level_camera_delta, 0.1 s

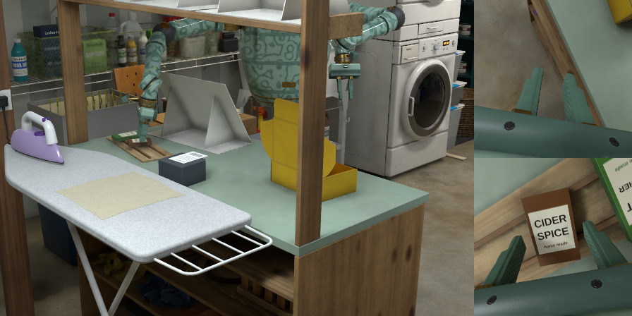R -373 745 2558, -21 98 -4, -26 -1 97, 71. L 398 569 2469, 2 89 -45, -100 -1 -6, 26. Base. Camera 1614, 0 31 95, 100 0 0

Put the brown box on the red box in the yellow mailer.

R499510499499501500495 L500500500 B500500500
